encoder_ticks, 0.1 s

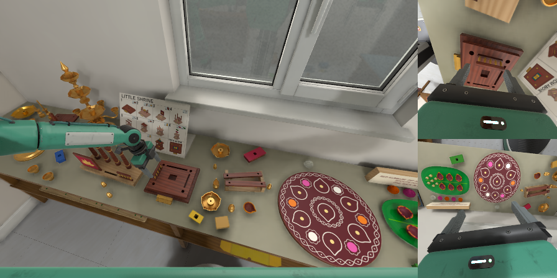R joints 23 117 -17 105 116 -91 6, 393 -588 517, 0 0 -100, 0 100 0, 110. L joints 87 44 -122 90 103 -48 -63, 581 253 101, -5 -25 -97, 98 -19 0, 80. Torso joints 742. Base. Head 0 47. Camera 135 -2 773, 68 0 -73, 0 -100 0
2308,3378,1857,3246,3368,1012,2119,110,3033,2553,659,3074,3221,1507,1327,80,742,0,0,2048,2048,2582

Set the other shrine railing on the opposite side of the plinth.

2308,3378,1857,3246,3368,1012,2119,110,3045,2595,643,3122,3184,1540,1447,80,742,0,0,2048,2047,2582
